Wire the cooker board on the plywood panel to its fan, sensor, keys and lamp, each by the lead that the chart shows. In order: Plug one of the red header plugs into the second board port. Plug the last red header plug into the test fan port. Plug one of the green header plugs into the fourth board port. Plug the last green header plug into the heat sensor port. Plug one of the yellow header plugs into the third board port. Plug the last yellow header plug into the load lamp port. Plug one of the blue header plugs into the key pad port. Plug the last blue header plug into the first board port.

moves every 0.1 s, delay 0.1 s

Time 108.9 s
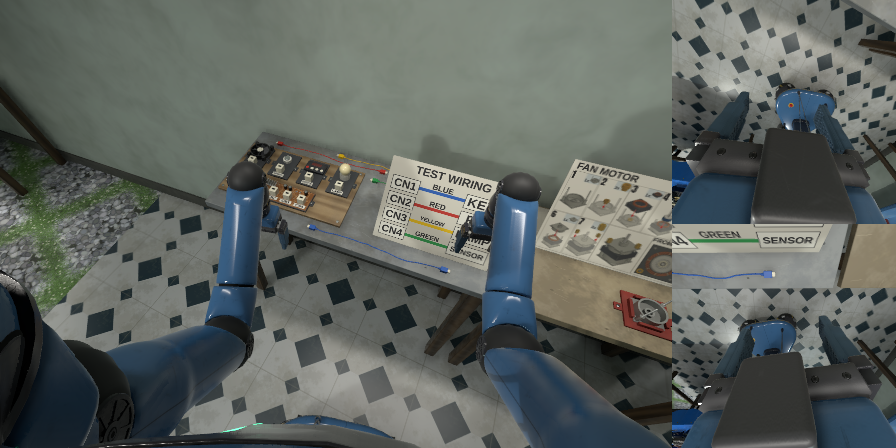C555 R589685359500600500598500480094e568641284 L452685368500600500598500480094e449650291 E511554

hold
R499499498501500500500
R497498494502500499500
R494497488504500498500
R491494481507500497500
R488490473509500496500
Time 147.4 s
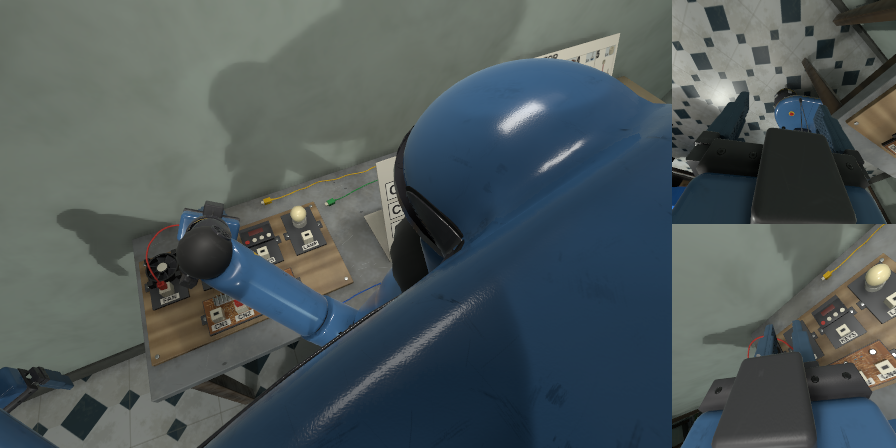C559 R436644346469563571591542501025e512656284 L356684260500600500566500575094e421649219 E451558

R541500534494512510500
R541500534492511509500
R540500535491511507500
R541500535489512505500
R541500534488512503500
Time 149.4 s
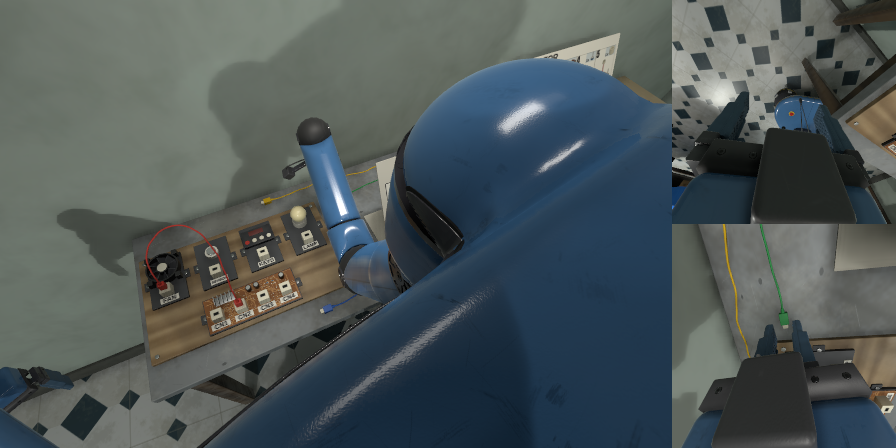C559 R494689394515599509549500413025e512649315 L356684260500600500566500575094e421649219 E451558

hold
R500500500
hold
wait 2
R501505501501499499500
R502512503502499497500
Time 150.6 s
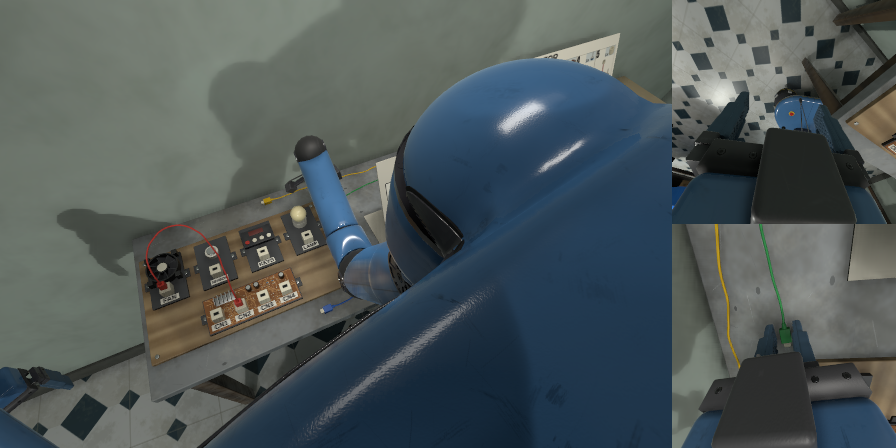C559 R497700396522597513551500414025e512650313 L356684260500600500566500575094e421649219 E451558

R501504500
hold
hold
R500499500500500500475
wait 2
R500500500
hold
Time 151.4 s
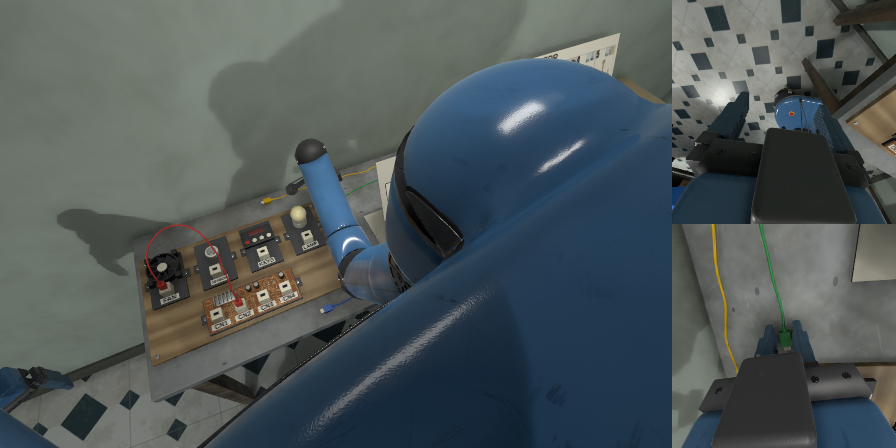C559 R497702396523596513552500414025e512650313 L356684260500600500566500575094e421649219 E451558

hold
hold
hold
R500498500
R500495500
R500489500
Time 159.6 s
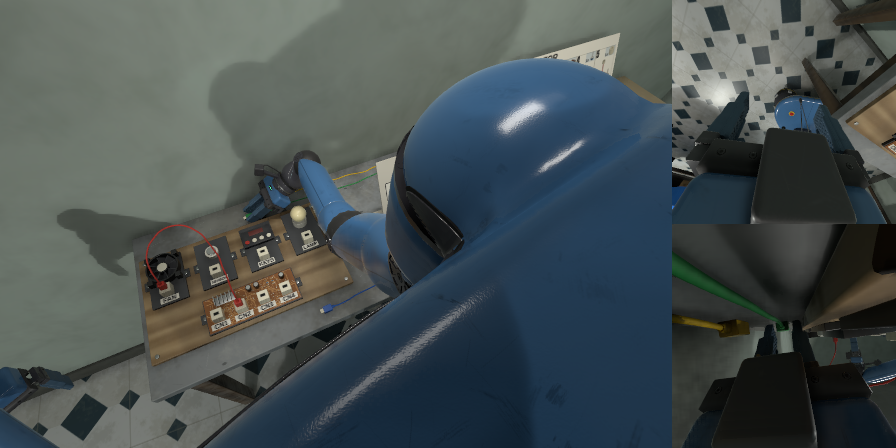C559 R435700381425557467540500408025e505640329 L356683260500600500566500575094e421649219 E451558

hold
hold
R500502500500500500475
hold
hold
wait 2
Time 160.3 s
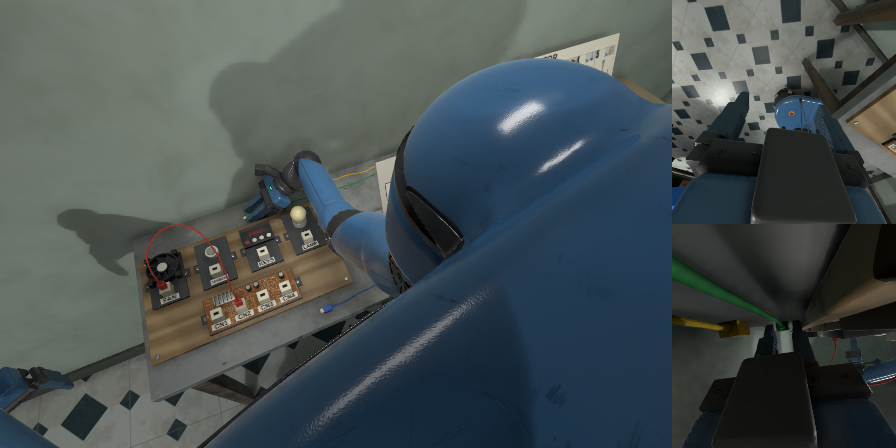C559 R434700381424557467540500408025e505640330 L356683260500600500566500575094e421649220 E451558

hold
hold
hold
R499499500
R498496499
R497487498503499500500
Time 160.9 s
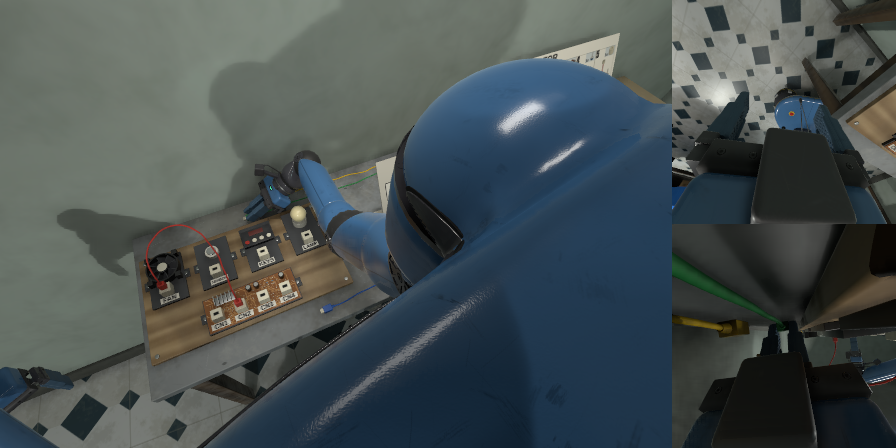C559 R434700381425557467540500408015e505640330 L356683260500600500566500575094e421649219 E451558

R498478497506497500500
R497471495510494500500
R495467494514492499500
R495467494516491499500
R495468495516492499500
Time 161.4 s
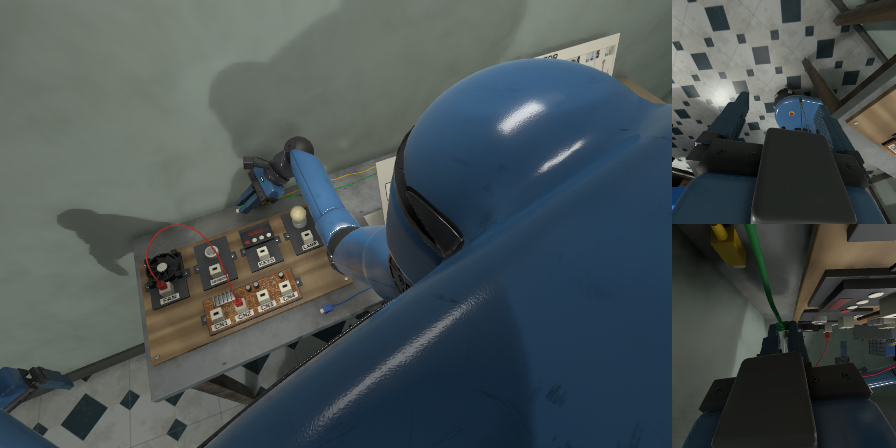C559 R432686379428564472548516414015e506644323 L356683260500600500566500575094e421649219 E451558

R494469495516492499500
R493471494516492499500
R489474493516492498500
R486477491516492497500
R482484489516493497500
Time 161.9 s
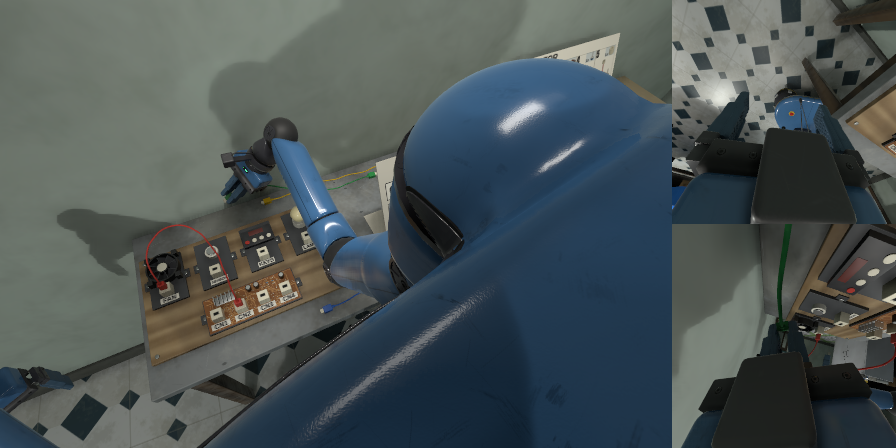C559 R428670375434573483561539431015e504646318 L356683260500600500566500575094e421649219 E451558

R482492486516493497500
R491497480516493497500
R503499476516493497500
R513500476516493496500
R518499477515493495500
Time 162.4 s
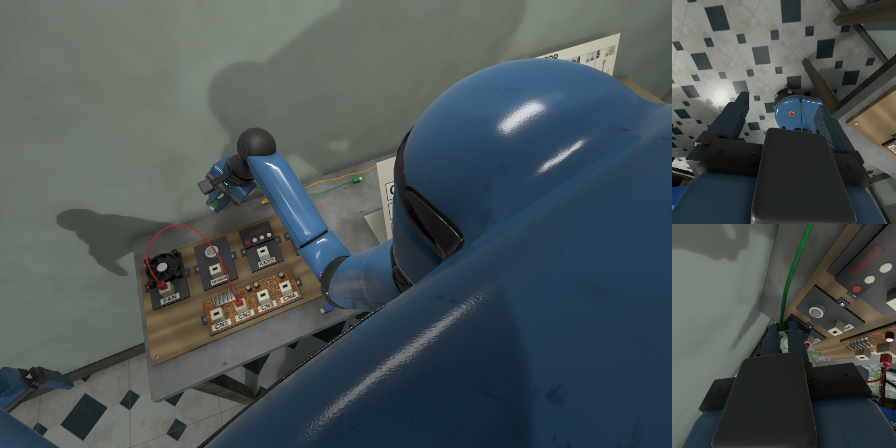C559 R424667365441580498572552455015e503650309 L357684260500600500566500575094e421649219 E451558

R520500479515493494500
R520501480515494494500
R521501480515493493500
R522500480515493492500
R523500479514493492500
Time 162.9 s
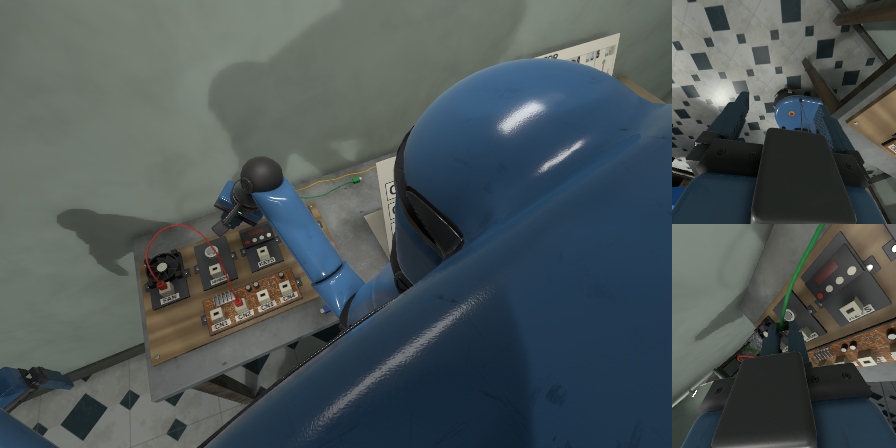C559 R435667354450585516583553481015e512655294 L356684260500600500566500575094e421649219 E451558

R523500478514493491500
R523500478514493491500
R524500478513492490500
R524500478512492490500
R524500478512492490500
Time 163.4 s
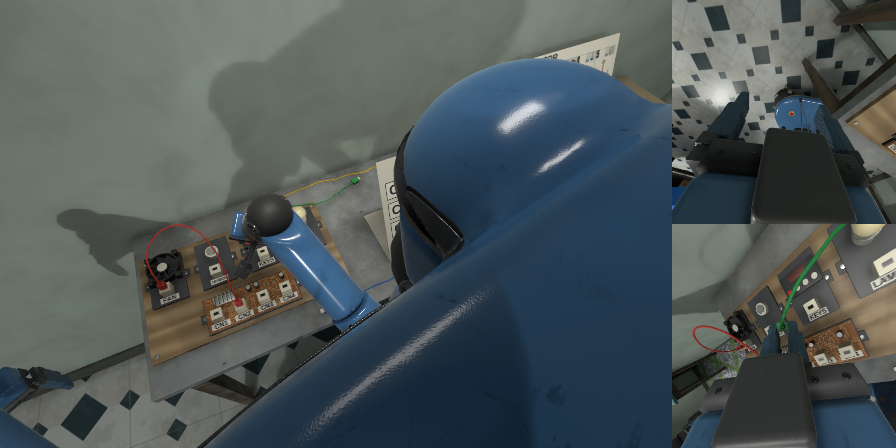C559 R448667342461586532592539506015e523657281 L356683260500600500566500575094e421649219 E451558

R525502477512492489500
R526504475511491489500
R526509475510491489500
R525515476510491489500
R520525480510490489500
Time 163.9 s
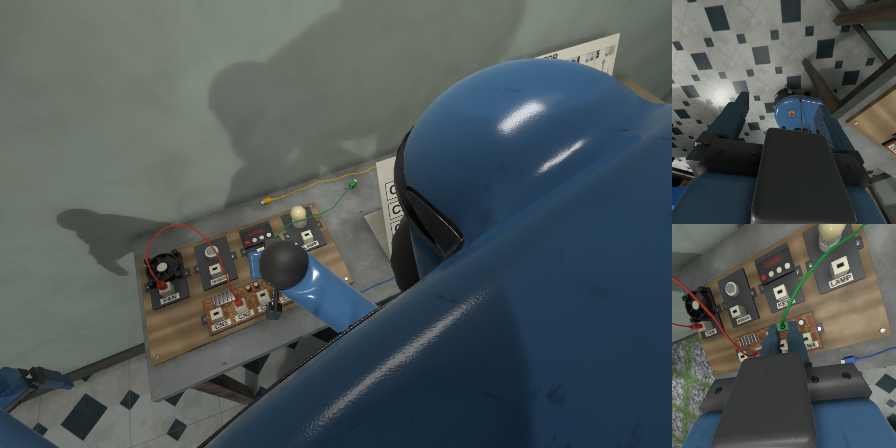C559 R462670329472585545595516527015e541655271 L356683260500600500566500575094e421649219 E451558

R514532486509490490500
R508530491506493494500
R503523495503497497500
R501514498
R500507499
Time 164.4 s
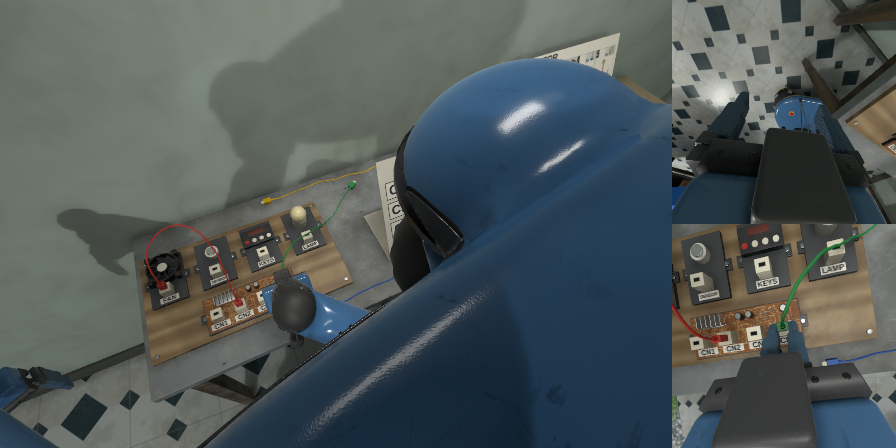C559 R468684323477582553592500540015e557650271 L356683260500600500566500575094e421649219 E451558

hold
hold
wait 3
R500501500
R500503500500499499500
R500505500
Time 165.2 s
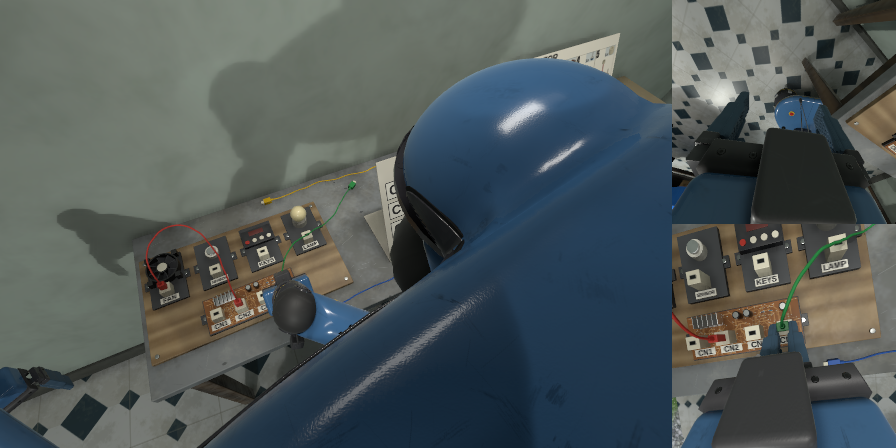C559 R468685323477582552592500540015e557650271 L356684260500600500566500575094e421649219 E451558

R500505500
R500505500
R501505500
R501506500
R501507500
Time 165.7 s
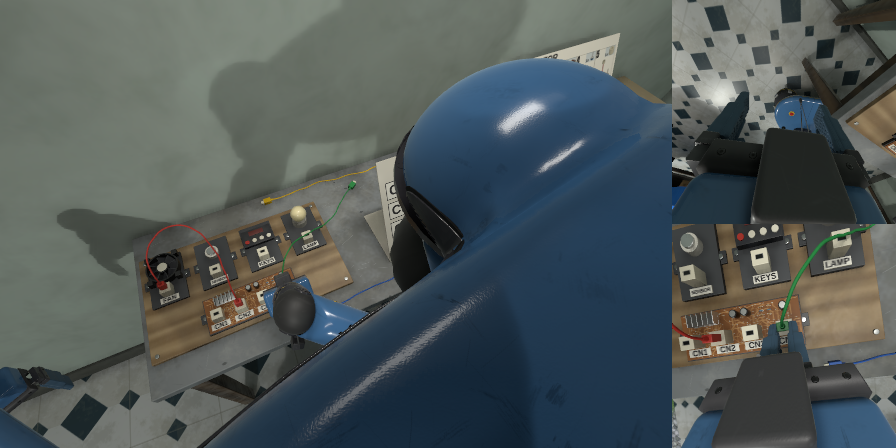C559 R468688323477582552591500540015e558650271 L356683260500600500566500575094e421649219 E451558

R500508500
R500509500
R501509500
R501507500
R501507500
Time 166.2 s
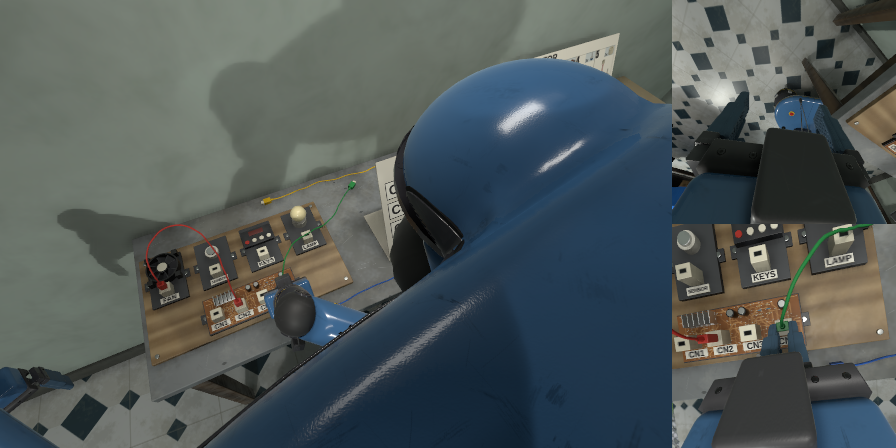C559 R467690323477582553592500540015e558650272 L356684260500600500566500575094e421649220 E451558

hold
hold
R500504500
R500501499498500499510
R500500499
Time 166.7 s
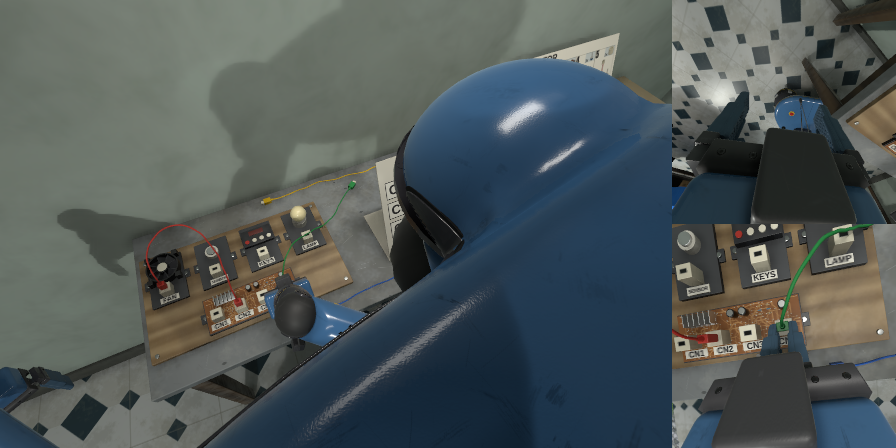C559 R467690323477582553592500540015e558650272 L356684260500600500566500575094e421649220 E451558

hold
hold
hold
hold
hold
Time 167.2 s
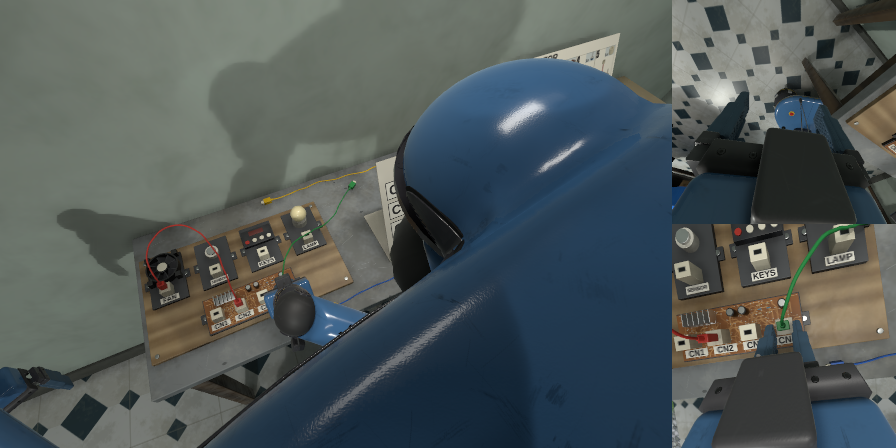C559 R468690322477582552592500540025e558650272 L356683260500600500566500575094e421649220 E451558

hold
R501498499
R502494497
R503488494
R504480491
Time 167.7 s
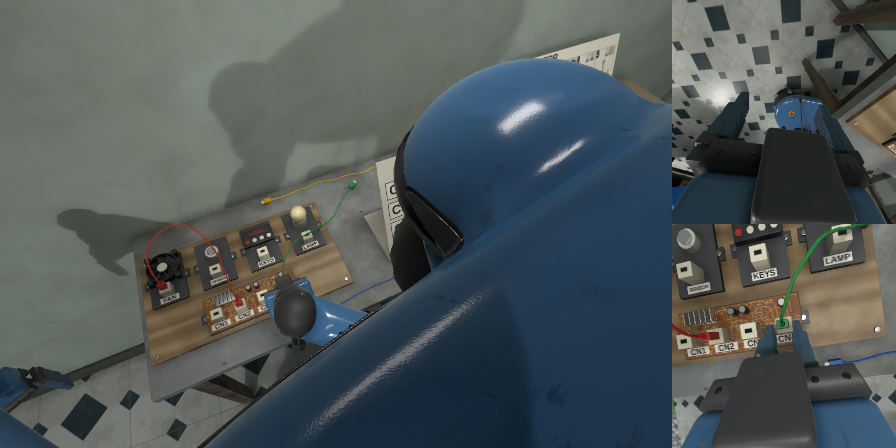C559 R468688322477582552592500540025e558650272 L356683260500600500566500575094e421649219 E451558

R508468489
R510461490500499499500
R511472501500495495500
R510489513500490490500
R510499521500488488500
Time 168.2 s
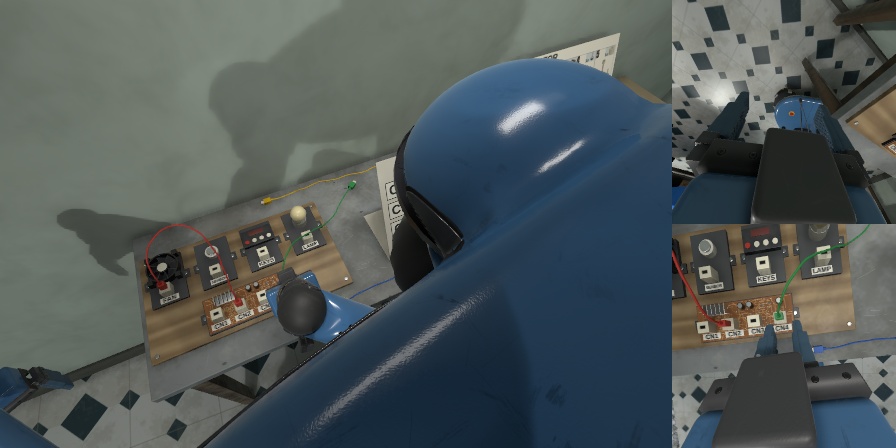C559 R473673319479584551589495545025e560649273 L356683260500600500566500575094e421649219 E451558

R510503525500487487500
R510504525499487487500
R509504524499487487500
R509505524500487487500
R509504523500487487500
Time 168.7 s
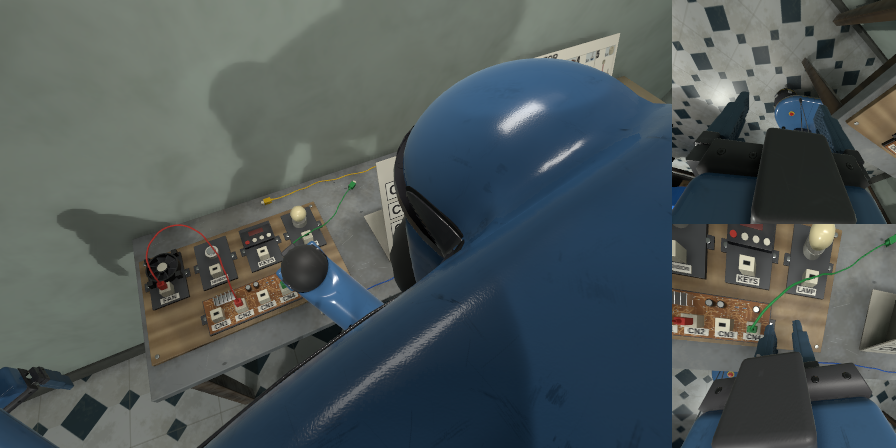C559 R478675332488588545571476566025e549652265 L356683260500600500566500575094e421649219 E451558

R509504522500487486500
R509503522500487486500
R509504521500487487500
R509504521500487487500
R509503521500487487500
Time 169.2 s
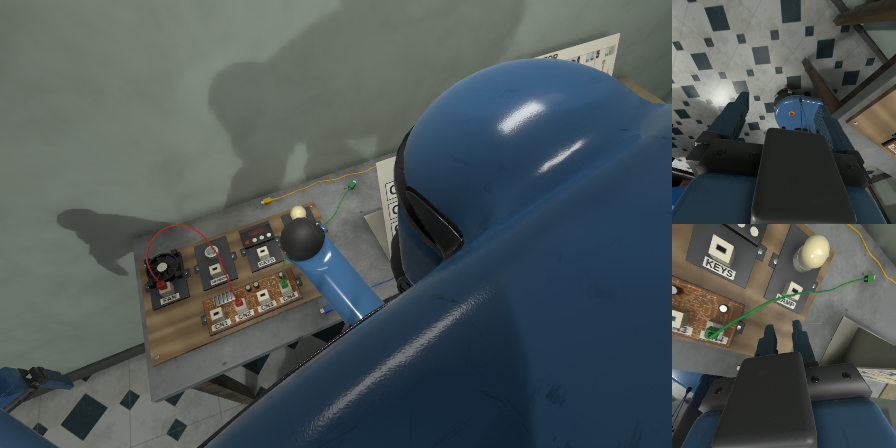C559 R483678344499590543545462581025e538655268 L356684260500600500566500575094e421649219 E451558

R508503520500487487500
R508503520500487487500
R508503520499487487500
R508503520499487487500
R508503520500487487500
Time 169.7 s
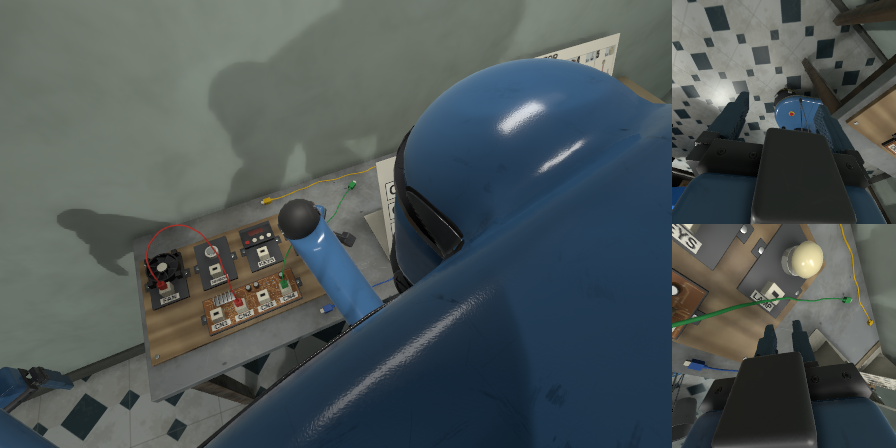C559 R487679355509590543516456589025e530656273 L356683260500600500566500575094e421649219 E451558

R508503520500487487500
R508503520500487487500
R508503520500487487500
R508503520500487487500
R508503521500487487500
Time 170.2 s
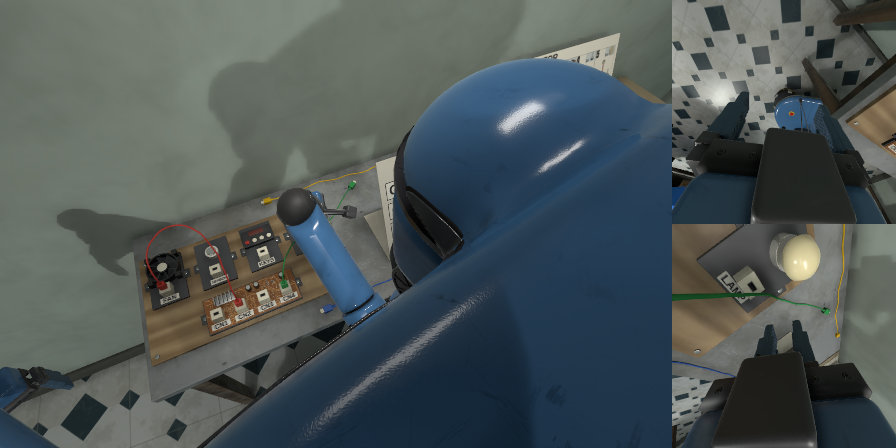C559 R492682367522586546479458588025e525657279 L356683260500600500566500575094e421649219 E451558

R508503521500487487500
R508503521500487487500
R508503521500487488500
R508503521499487488500
R509504522499487487500
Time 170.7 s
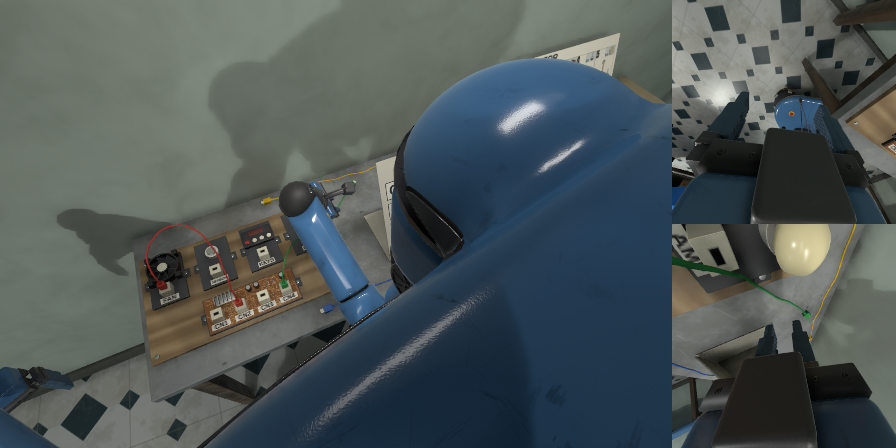C559 R496684379529580552449468580025e522657283 L356683260500600500566500575094e421649219 E451558

R509504523500487487500
R509504523500487487500
R509505523500487487500
R510505524500487487500
R510507525500487488500
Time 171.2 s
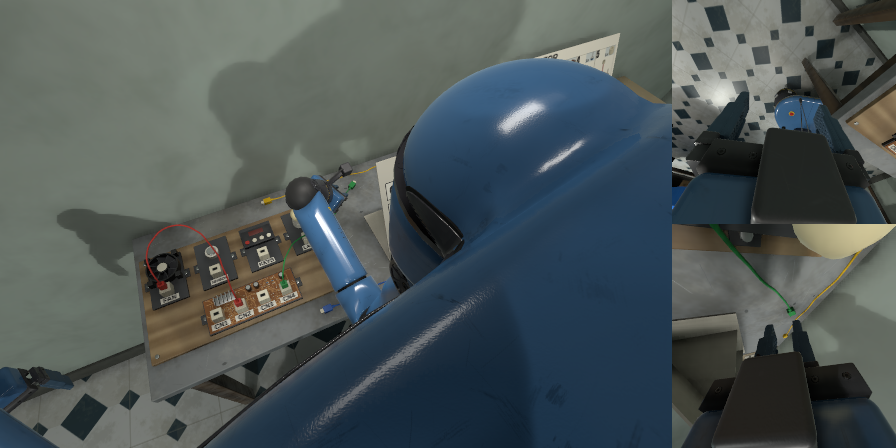C559 R501686392535573559425485564025e520656288 L356683260500600500566500575094e421649219 E451558

R510509523500488489500
R508509518500491491500
R506507512500493494500
R504505506500496497500
R501503502500498498500
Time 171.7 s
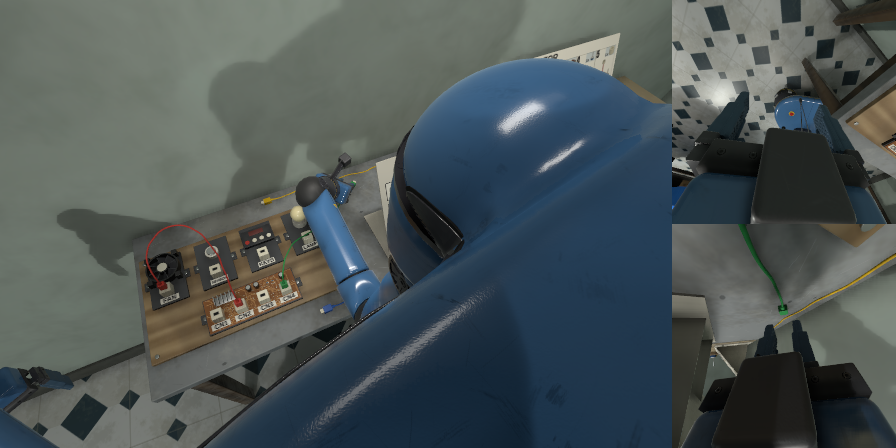C559 R506690401536568564413499550025e519656291 L356683260500600500566500575094e421649219 E451558

R500501501
hold
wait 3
R502502503
R505505508500501500500
R508508513500502500500
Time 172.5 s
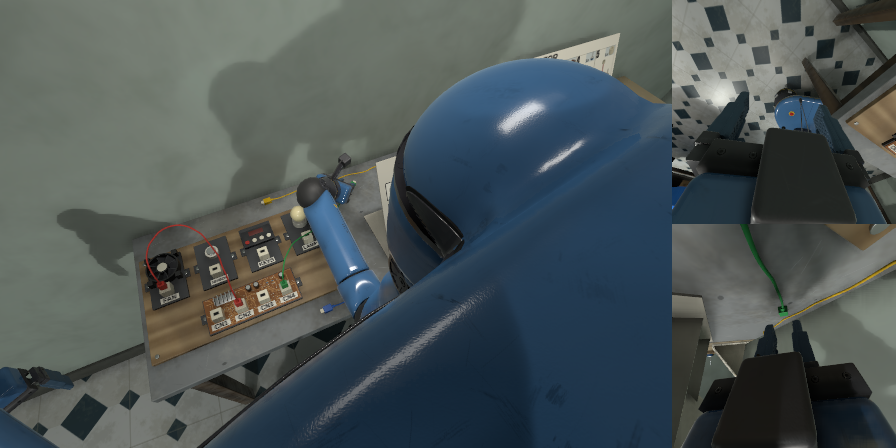C559 R506692403536567565412500548025e519656292 L356683260500600500566500575094e421649219 E451558

R509511517500502500500
R508514515
R507513511
R504511506
R502508503
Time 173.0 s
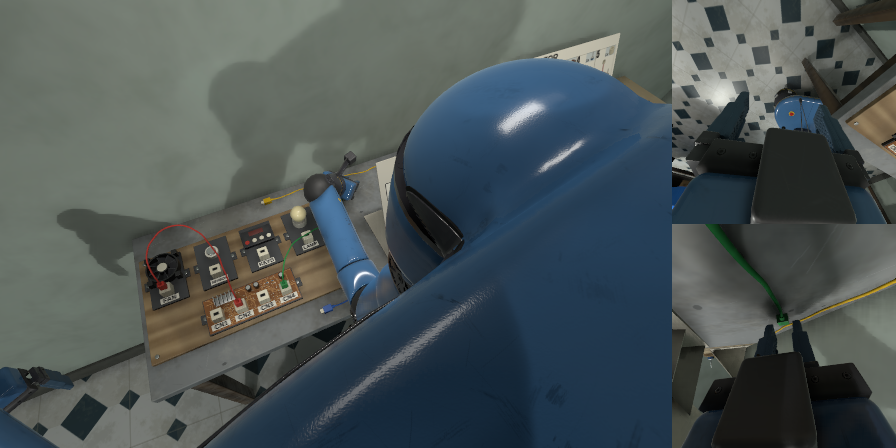C559 R511698410538567564414501550025e517655298 L356684260500600500566500575094e421649219 E451558

R501505501501501500500
R500503500
hold
hold
hold
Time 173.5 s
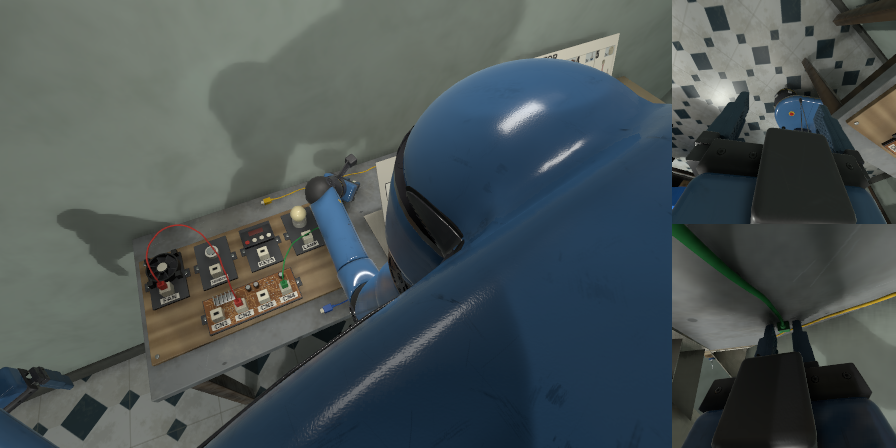C559 R511700411539566564414500551025e517655299 L356683260500600500566500575094e421649220 E451558

R500502500499500501475
hold
hold
hold
R500502501500499500500
hold
